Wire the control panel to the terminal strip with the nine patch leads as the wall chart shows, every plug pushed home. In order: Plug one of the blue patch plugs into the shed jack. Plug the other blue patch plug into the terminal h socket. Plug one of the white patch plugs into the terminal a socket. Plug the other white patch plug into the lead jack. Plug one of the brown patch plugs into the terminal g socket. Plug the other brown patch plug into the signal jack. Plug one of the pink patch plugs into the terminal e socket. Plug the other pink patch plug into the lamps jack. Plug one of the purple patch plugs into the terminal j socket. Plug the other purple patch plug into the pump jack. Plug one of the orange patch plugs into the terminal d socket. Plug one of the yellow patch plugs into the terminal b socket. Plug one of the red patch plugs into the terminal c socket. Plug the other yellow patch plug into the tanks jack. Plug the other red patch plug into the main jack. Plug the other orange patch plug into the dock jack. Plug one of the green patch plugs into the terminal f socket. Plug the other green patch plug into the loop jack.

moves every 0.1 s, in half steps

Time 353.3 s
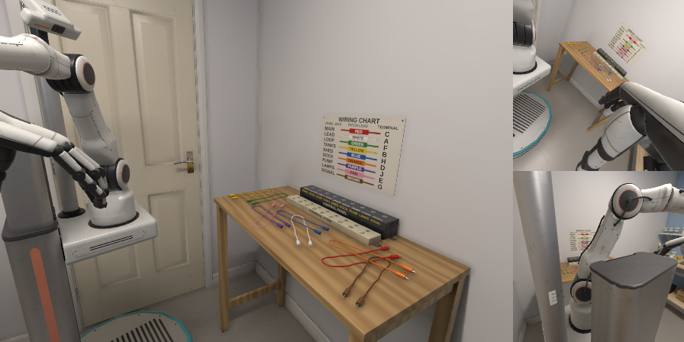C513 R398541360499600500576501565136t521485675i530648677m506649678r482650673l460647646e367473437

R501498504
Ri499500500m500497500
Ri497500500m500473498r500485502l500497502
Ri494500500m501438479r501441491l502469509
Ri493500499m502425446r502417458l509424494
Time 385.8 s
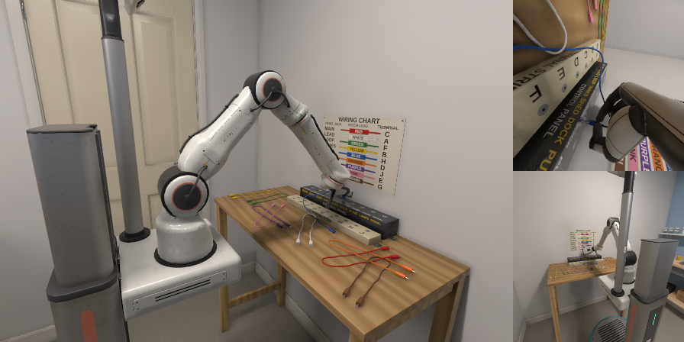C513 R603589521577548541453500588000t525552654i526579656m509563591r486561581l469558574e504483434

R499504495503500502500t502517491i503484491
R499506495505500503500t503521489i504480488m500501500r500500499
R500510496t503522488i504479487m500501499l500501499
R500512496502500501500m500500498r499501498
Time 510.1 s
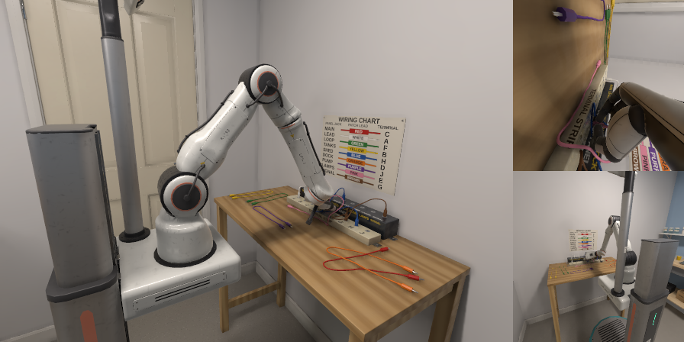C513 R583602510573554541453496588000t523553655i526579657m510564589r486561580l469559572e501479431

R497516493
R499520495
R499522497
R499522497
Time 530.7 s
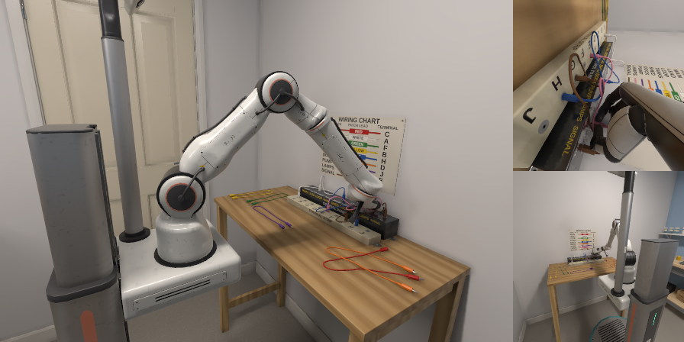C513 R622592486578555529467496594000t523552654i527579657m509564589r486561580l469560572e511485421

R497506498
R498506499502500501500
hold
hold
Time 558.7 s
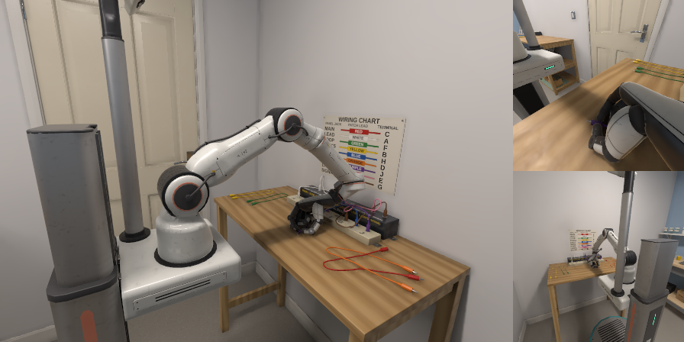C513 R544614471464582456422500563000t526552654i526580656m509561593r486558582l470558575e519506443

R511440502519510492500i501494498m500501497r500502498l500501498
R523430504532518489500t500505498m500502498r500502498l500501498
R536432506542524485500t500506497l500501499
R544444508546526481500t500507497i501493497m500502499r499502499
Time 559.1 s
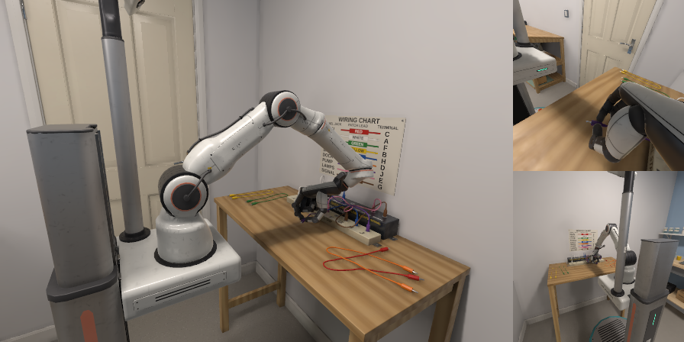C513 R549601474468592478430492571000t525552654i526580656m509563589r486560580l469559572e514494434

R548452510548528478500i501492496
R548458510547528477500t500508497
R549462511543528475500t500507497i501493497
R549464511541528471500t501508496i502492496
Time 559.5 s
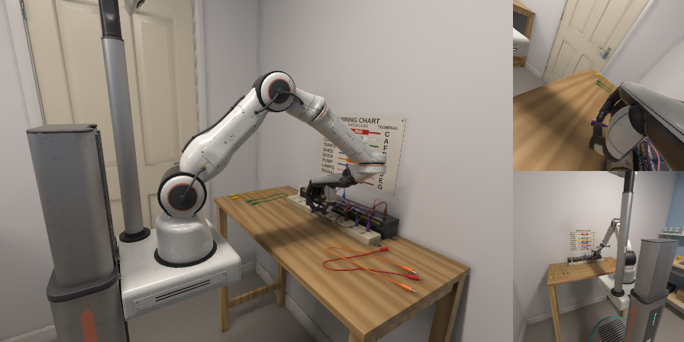C513 R560592478484597516442478579000t525552654i526579656m509564589r485561579l469559572e508484423

R549466511537528466500
R551468512534528462500
R553468516530528457500
R557470518523528453500
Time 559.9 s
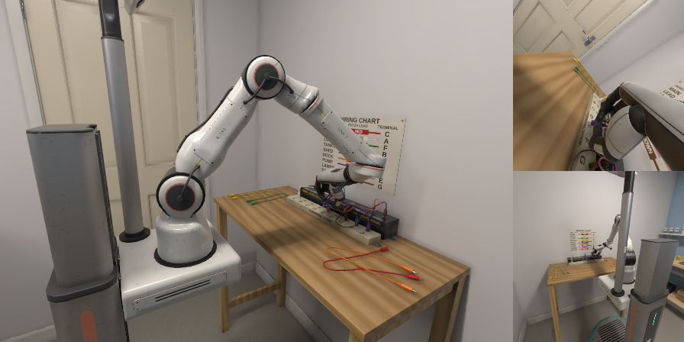C513 R573585483516590541452471583000t525552654i527579656m509564589r485561580l469559572e500476417

R559472522515528451500
R564476522509526450500
R572478524503524448500
R579480529497522447500
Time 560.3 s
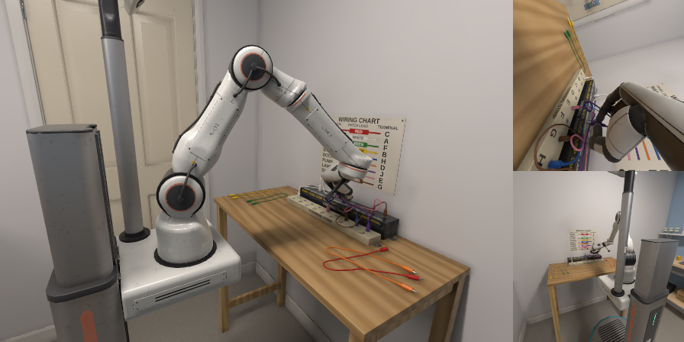C513 R590579488555573540459481589000t525552654i527579656m509564589r485561580l469559572e493472417

R587486534492518451500
R591494536490516459500
R580510534491510472500
R556524527495504485500
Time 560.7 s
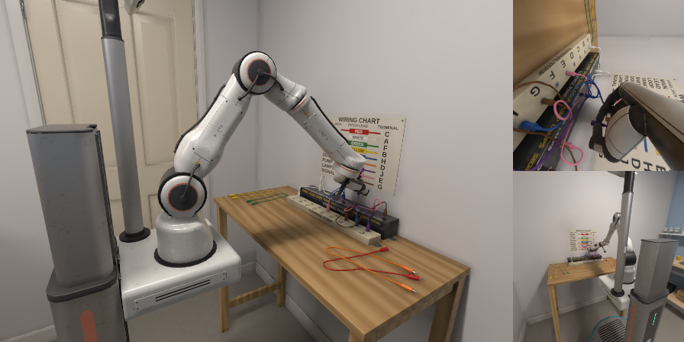C513 R611578495578556529466498594000t525552654i527579656m509564589r485561580l469559572e497475422

R532532517500502493500
R514530511
R501518505
Rt500507497i500493497
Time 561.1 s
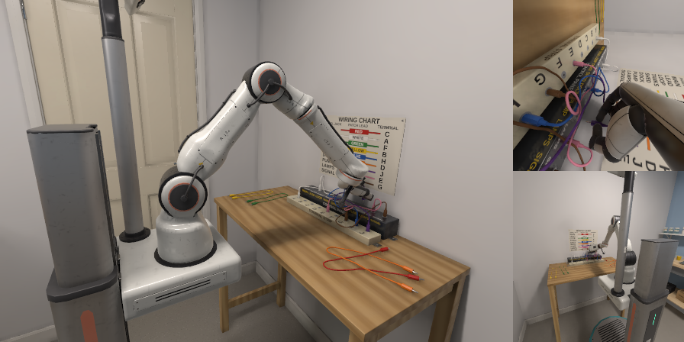C513 R616584497579554528467500594000t525552654i527579656m509564589r485561580l469559572e503479424

Rt500505498i500496498
Rt499504499i500497499m500500501
R499500502t500504498m500499502r500500501l501499501
R501506503498500499500i501496498r500499501
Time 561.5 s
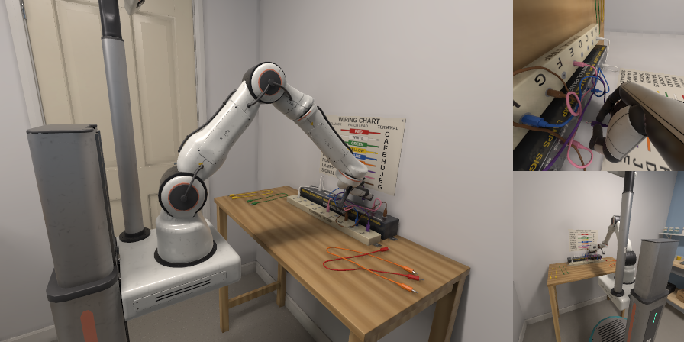C513 R616584497579554528467500594000t524552655i526580657m509564590r485561580l469559572e503479425

R502514504
R501520503
R500522500
R498516499
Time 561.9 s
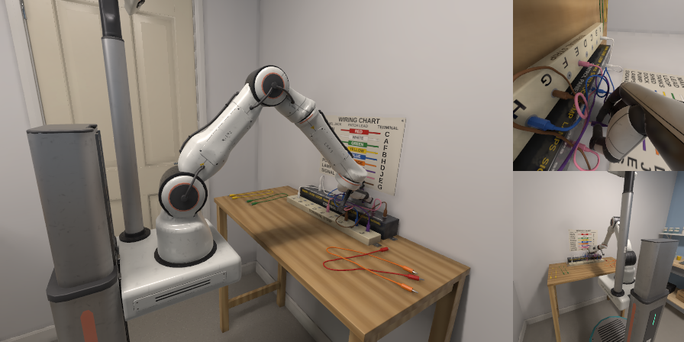C513 R616588498580554527467501594000t524552655i526580657m509563591r485560581l469559573e505481426

R498508499
R497506498
R498506499
R498504499
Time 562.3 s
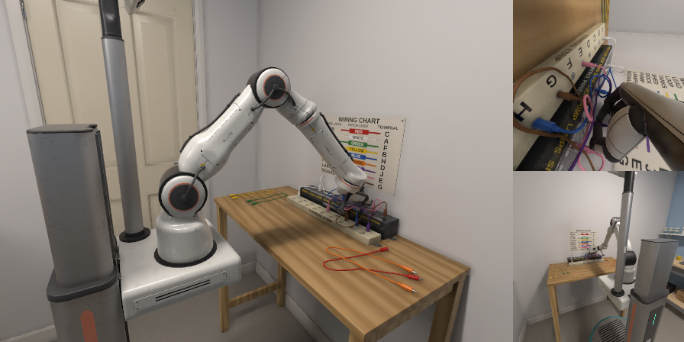C513 R616590498580554528467500594000t524552654i526579656m509563591r485560581l469559573e506482426

hold
hold
R498502496503500502500t501505498i501495498l501500501
R499504495505500503500t501508497i501492497
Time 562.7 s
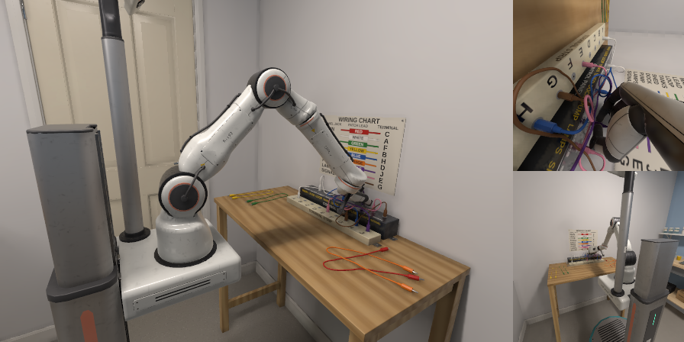C513 R616590498579554528467499594000t524552654i526579657m509563591r485560581l469558573e506482426

R499508495505500503500t502510496i502490495l500501500
R500508496t502512495i502489494m500500499r500501499l500501499
R501510498t502513494i502487493
R501512498m500501499r500501499
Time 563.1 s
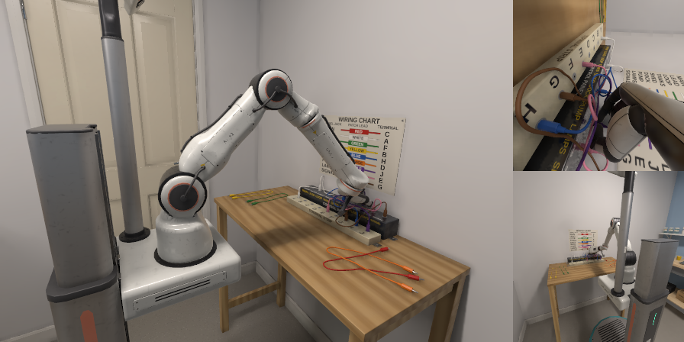C513 R617591498579554529467497594000t523553654i526579657m509563590r486561580l469559573e507483426

R498510496t503514494
R494510494r500500499
hold
R497510498500500500500
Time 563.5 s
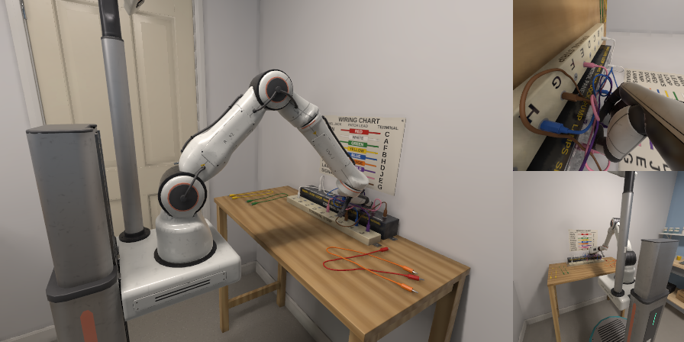C513 R616592497579554529467497594000t522553654i526579657m509564589r486561580l469559573e508484426

hold
hold
R500502500497500498500t505519490i504480488
R499500502494500494500t505521489i505479487
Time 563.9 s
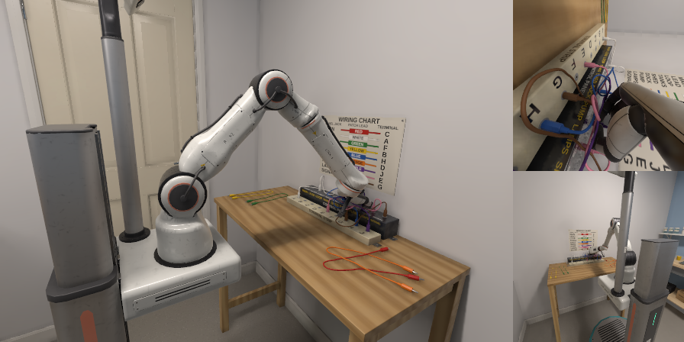C513 R616592497579554529467498594000t523553654i526579657m509564589r486561580l469559573e507483426

Rt504515492i503485491m500499504r500499502l501499502
Rt503504497i501496496m500497510r500499506l501498504
Rt502497500i500504499m499498513r500497510l501497510
Rt502496501i500505500r500498507
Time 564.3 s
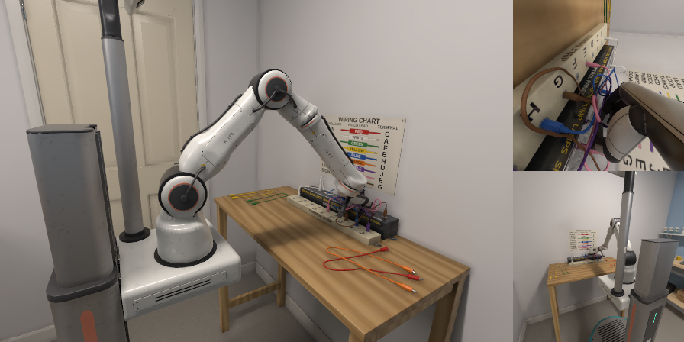C513 R616592498580553528467500594000t524552654i526581656m509561601r486558588l469556580e507483426

Rt501495501i499505501m500501506
R498496499i499503501r500500503l501500502
R498492499t500499500i499502500m500500502l501500502
R500486500r500500503
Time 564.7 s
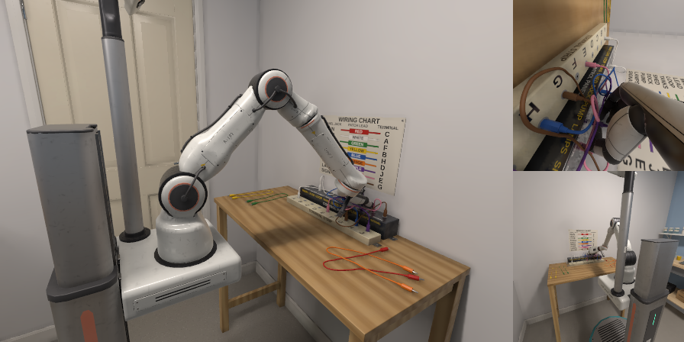C513 R616591498580553528467500594004t525548655i525586657m509562605r486558592l470556584e507483426

R502474501t500501500r500499502l500499501
R502464501
R502474501i500499500
hold
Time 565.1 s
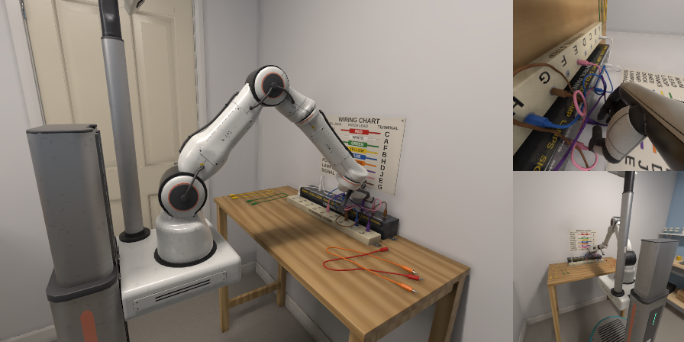C513 R617586498580553528467500594003t525549655i525586657m509562605r486557593l469555585e505481425

Ri500498500
Rt499502500i500497500
Rt500504500i501495500
Rt500504500i501495500
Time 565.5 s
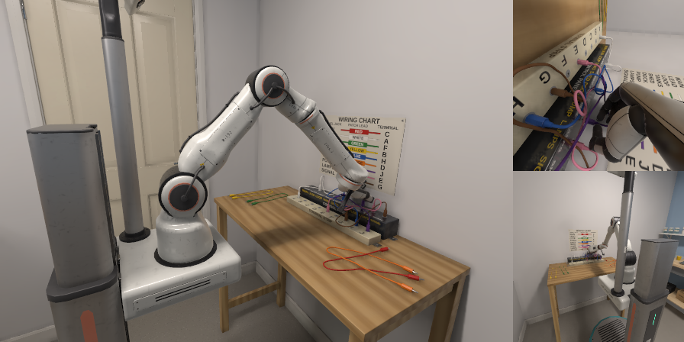C513 R617586498580553528467500594000t524552655i526582657m509562605r486557593l469555585e505481425

Rt500504500i501495500
Rt500503500i500495500
Rt500503500i500495500
Rt500500499i500499499
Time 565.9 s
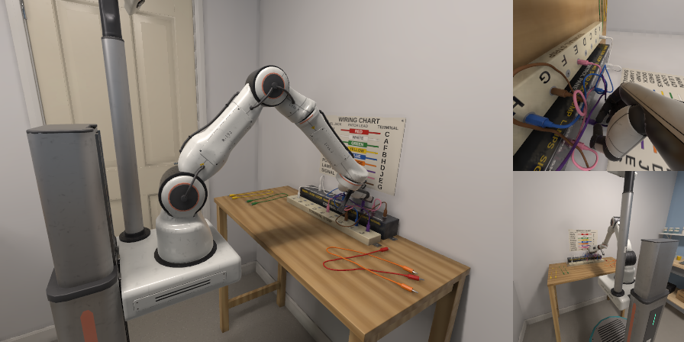C513 R617586498580553528467500594000t524554655i526577658m509561605r486557593l469555585e505481425

Rt501509496i502491495m500500498r500500498l501501498
R498500499t502517491i503484490m500500495r500500496l501501496
R499504497t503523488i504479487r500500496
R496514495t503521488m500500495r500500496l501501496
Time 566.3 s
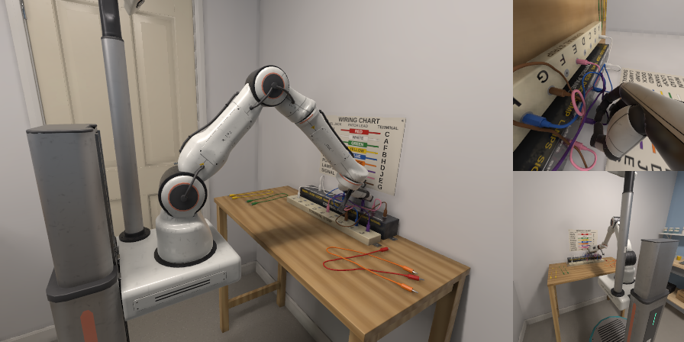C513 R617586498580553528467500594000t523557654i529576657m509562600r486557589l470556581e505481425

R495520492m500500496r500500496l501501496
R492522493i503479487m500500496r500501496
R494522494m500500496r500501496l500501497
R498522496m500500496r500501496l500501497
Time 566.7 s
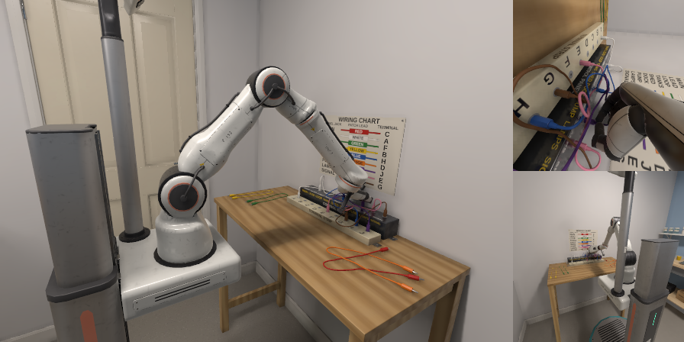C513 R617588498580552529467500594000t522557654i527576656m509562595r486558584l470558576e506482425

R503518499m500500496r500501496l500501497
R504518500m500501496l500501497
R503518499r499502498
R499520497m500502498r499502498l500501498
hold
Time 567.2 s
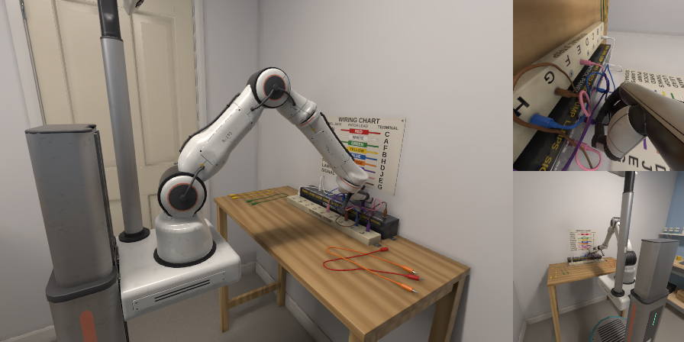C513 R617588498580552529467500594000t522557654i527576656m509564590r486560580l469559572e506482426

hold
R498508499t505518490i503482489m500500501r500501500l500500501
R497500501500500500500t504510495i502490494m500498507r500499505l501499502
R499500502t502496500i499505499m500499508r500497512l501498506
R498500499t502491501i499509500m500498511l501497506
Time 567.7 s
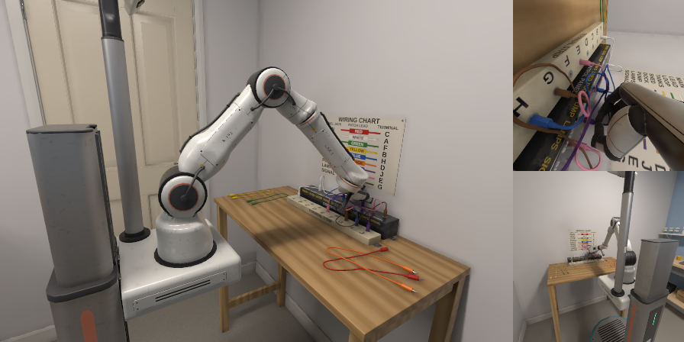C513 R617588498580553529467499594000t523556654i527577656m509562596r486558585l469558575e506482426

Rt502491501i498510501m500500505r500499504
R498498499t501493501i498508501m500500503r500500503l500499502
Rt500498500m500500503r500500503l500500502
Rt500501500i499503500m500500503l500500502
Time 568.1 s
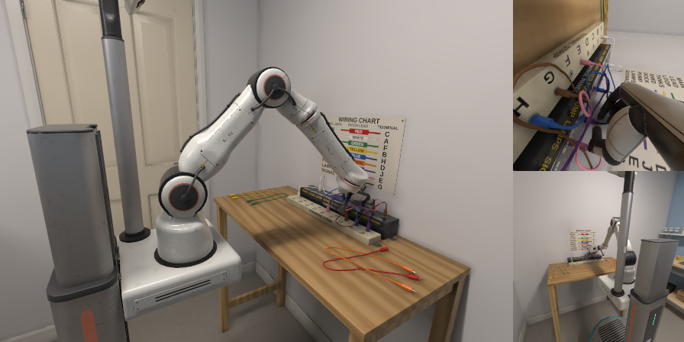C513 R617588498580552529467499594006t525547655i525587656m509562602r486557593l469556580e506482426

R495496497m500500503l501500502
R491496495i499500500l501500502
R486492492l501500503
R481490489t499498500i499501500
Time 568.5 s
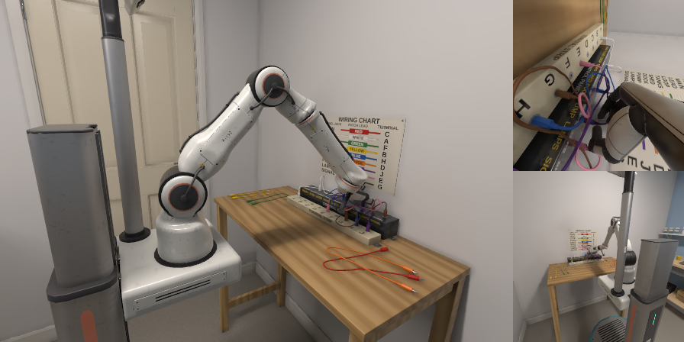C513 R616588497580552529467499594005t525548655i525588656m509562605r486557594l470556583e505481425

R473480484l500499502
R469472477502502501500t500498500
R472462462510514506500i499500500
R475456445522528513500
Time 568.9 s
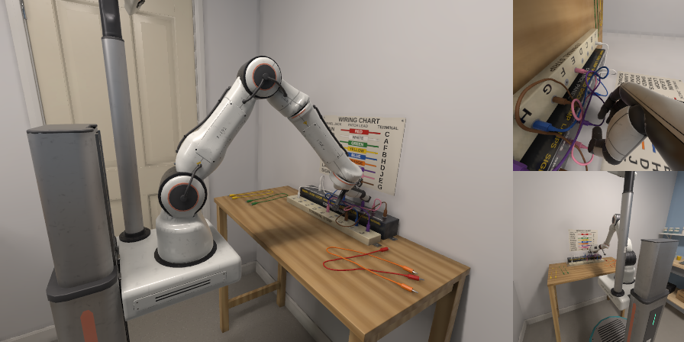C513 R610582492580553527471495596008t524546655i525589657m509562605r486557594l469555585e498475422

R482456438532536517500i500498500
R487462436535540519500
R491468441535540519500
R491470445536542517500
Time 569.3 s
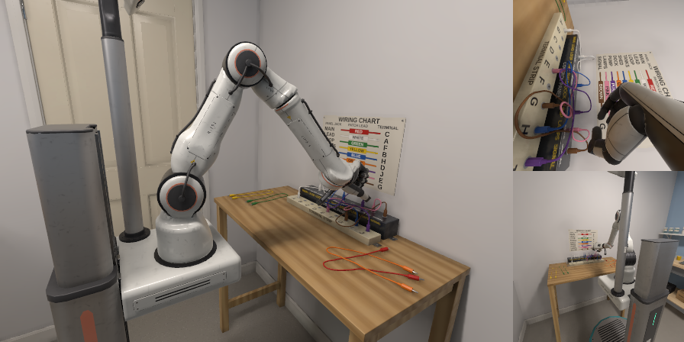C513 R606574479579558519500469595007t524546655i525588657m509562605r486557594l469555585e489469417

R491472448537542515500
R493472449538542514500
R495476450538542511500
R493480449538542511500
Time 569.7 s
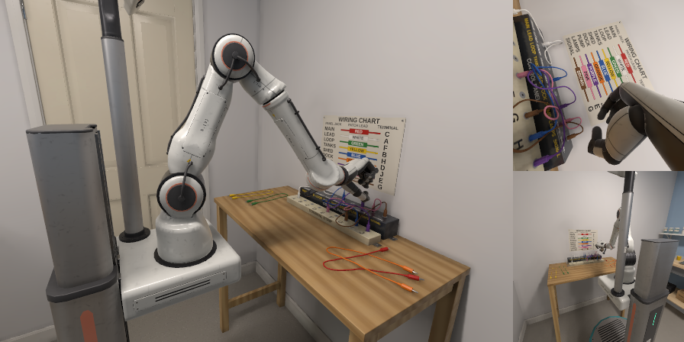C513 R605568468577563513532445577007t525546655i525588657m509562605r486557594l469555585e482466415

R491482448540542510500
R492484451539542509500
R492490451539544509500
R490494450537544508500
